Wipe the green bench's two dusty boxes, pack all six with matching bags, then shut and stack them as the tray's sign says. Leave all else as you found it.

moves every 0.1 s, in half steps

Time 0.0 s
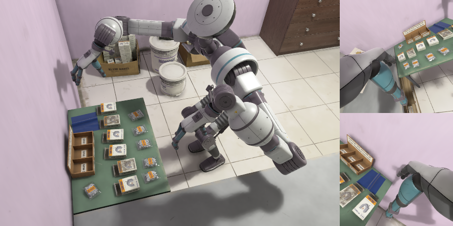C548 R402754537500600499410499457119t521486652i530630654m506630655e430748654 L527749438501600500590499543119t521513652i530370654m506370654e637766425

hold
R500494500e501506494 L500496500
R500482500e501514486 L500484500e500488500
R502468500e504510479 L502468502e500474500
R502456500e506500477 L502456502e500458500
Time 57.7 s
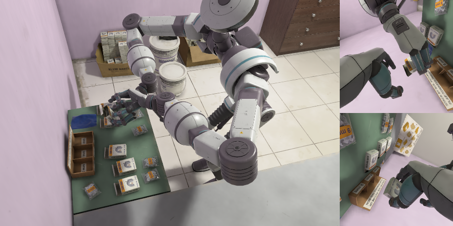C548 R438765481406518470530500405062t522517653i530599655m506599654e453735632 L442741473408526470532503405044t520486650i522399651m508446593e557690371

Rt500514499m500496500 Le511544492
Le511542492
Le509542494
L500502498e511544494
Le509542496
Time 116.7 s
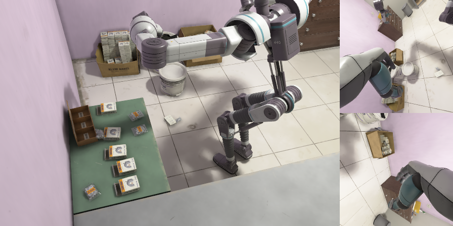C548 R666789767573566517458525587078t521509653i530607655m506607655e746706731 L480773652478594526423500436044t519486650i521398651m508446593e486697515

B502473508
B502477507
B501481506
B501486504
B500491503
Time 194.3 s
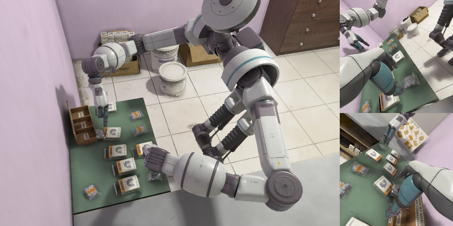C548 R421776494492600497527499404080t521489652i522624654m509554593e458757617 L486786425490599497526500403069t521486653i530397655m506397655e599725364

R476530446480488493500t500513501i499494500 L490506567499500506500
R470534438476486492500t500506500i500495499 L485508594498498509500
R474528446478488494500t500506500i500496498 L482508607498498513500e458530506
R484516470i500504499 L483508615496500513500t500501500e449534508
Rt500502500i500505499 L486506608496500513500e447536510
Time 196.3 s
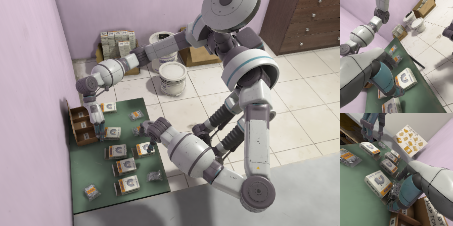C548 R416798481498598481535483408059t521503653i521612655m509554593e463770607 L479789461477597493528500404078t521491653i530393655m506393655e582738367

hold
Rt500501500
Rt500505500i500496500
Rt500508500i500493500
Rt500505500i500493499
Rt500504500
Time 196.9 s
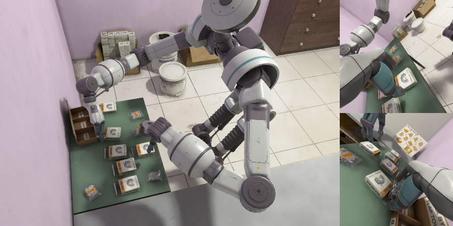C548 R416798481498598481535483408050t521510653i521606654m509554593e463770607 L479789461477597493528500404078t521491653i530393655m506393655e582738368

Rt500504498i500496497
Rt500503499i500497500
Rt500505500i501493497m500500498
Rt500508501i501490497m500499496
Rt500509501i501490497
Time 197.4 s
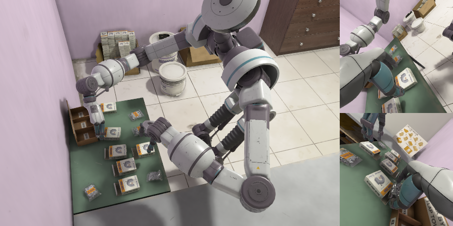C548 R416798481498598481535483408039t521516653i522596651m509554591e463770607 L479789461477597493528500404078t521491653i530393655m506393655e582738368

Ri501495498m500500496
R500502500t500504500m500500496
Rm500500496
Ri500499499m500500496
R500502498m500500496
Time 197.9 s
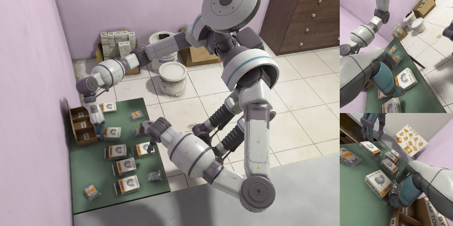C548 R416798481498598481535483408030t521522653i523592649m509554585e463770607 L479789461477597493528500404078t521491653i530393655m506393655e582738368

R500504498m500500496
R500506498m500500496
Rm500501497
R500502500
Rm500502499
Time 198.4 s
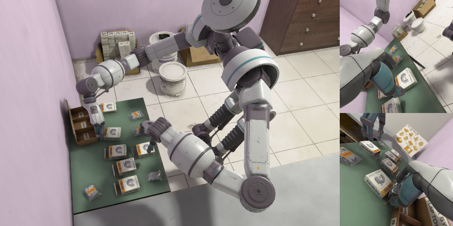C548 R416799481498598481535483408031t521522653i523592648m509555579e463770606 L479789461477597493528500404078t521491653i530393655m506393655e582738368

hold
hold
R500504500
R500508498
R500510498
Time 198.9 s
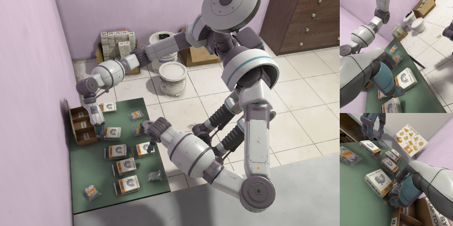C548 R416800481498598481535483408031t521522653i523592648m509556579e463771606 L479789461477597493528500404078t521491653i530393655m506393655e582738368

R500510498
R500512498
R500512498
R500508498
hold
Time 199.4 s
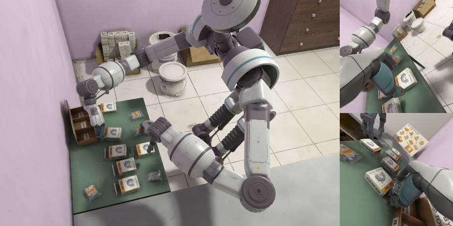C548 R416802480498598481535483408031t521522653i523592648m509556579e464771606 L480789461477597493528500404078t521491653i530393655m506393655e582738368

hold
hold
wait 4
R500496498e496494503
R500486498
R500474500 L500500500
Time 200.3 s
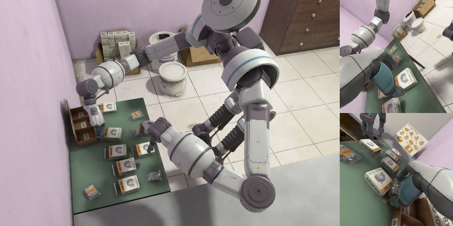C548 R416801480498598481535483408031t521522653i523592648m509556579e463770606 L479789461477597493528500404078t521491653i530393655m506393655e582738367

R500470502
R500466502
R502464500
R506454501
R509444502
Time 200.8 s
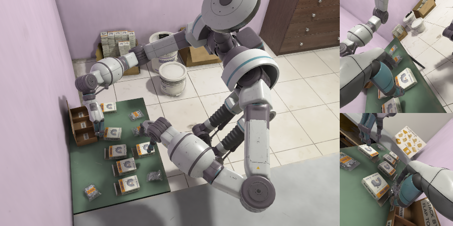C548 R416792480498598481535483408031t521522653i523592648m509556579e461767606 L480789461477597493528500404078t521491653i530393655m506393655e582738368

R511440504
R511444502
R506468501
R502488500t500491497i500506495m500498514
Rt501495491i501503490
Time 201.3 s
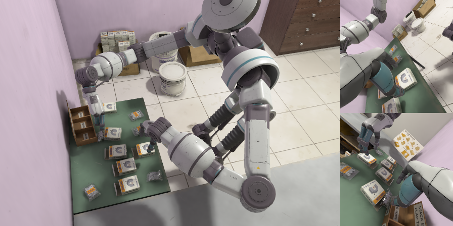C548 R418781481498598481535483408032t522521653i523592647m509555582e459764607 L480789461477597493528500404078t521491653i530393655m506393655e582738368

Rt502501483i502498488
Rt502506483i501498492
Rt501504490i501497497
Rt500504496i500498500 L477500488500502500500
Ri500499500 L457500478500506500500t500496500i500502500m500502500
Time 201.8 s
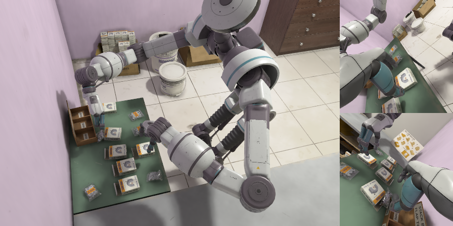C548 R418781481498598481535483408027t524524634i525590635m509554593e459764607 L478789460477597493527500404078t521491653i530393655m506393655e582738368

Rt500505499i500497499m500500497 L464500480t500499500i500501500
Rt501500500i500499500m500501500 Lt500498500i500501500m500501500
Rt501501500m500500501 Lt500493500i500505500m500503500
Rm500500502 Lt500499500i500501500m500501500
L500500500t500501500
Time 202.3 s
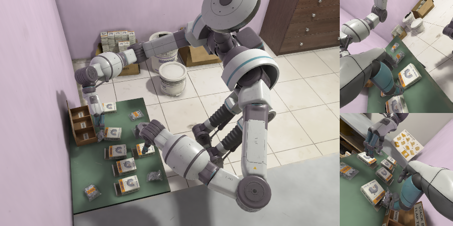C548 R418781481498598481535483408024t525527633i525589635m509554593e459764607 L474789458477597494525500403069t521486654i530397655m506396655e579739368

hold
Lt500502500
hold
Rt500497500i500503500 L489498494500502500500
Rt499493504i499506504 L464498480500506500500
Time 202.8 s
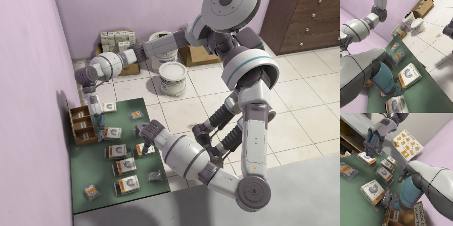C548 R418781481498598481535483408024t525527633i525589635m509554593e459764607 L473789458477597494525500403073t521489654i530395655m506395655e578739368

R517502503502500500500t498491510i498508509 L432500464500510500500
R551508511506498499500t496490514i498507512 L407500450500512500500
R590514522512496500500t496494511i498507511 L403500447500512500500
R621516528514494499500t498496507 L417498457500510500500e440508517
R636516531516494499500t500496503 L445498470498508500500
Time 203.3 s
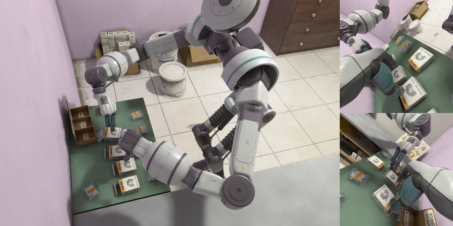C548 R434784485498599487537489408043t520515649i522602651m509554593e462766613 L453789447477597497515501401073t521489654i530395655m506395655e565743372

R642516532516494497500 L473496485
R632516532516494497500t501500500
R613512526513494495500
R579510520511496496500t500501500e504500511
R540506509t498500500
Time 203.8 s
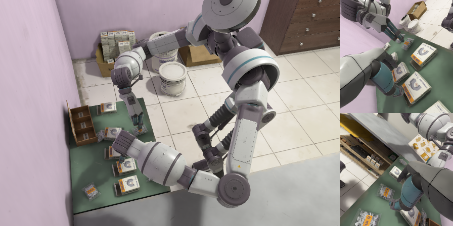C548 R464787492499600499541499409044t521514650i522602651m509554593e466768620 L449789445476597497513500401073t521489654i530395655m506395655e562743373

Rt498500500
hold
hold
hold
hold
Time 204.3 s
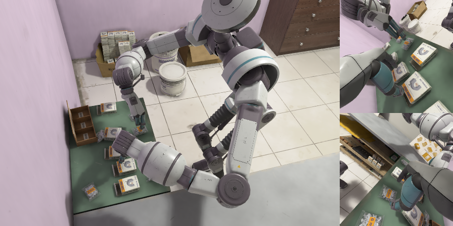C548 R465787492500600500541500409044t519514650i522602651m509554593e466768620 L449789445476597496513500401073t521489654i530395655m506395655e562743373

R500538498 L492500524
R500574498 L483500548
R500586500 L477502561
R498566502t502500499i500498497 L478500555
R500540502t502503495i500497495 L488500535
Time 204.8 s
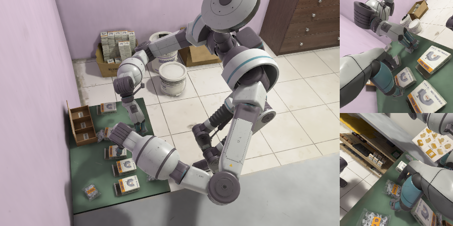C548 R465803492501600500541500409043t521514650i522600649m509554593e470773622 L445789456476597496513499401073t521489654i530395655m506395655e555746376

R502518500t502502501i500497500m500500499
Rt500501499i500500499m500501500 L500498500
R502502500t501504492i501497493m500500501
R500504500t502505489m500500501
R498508500t502504491i502497492
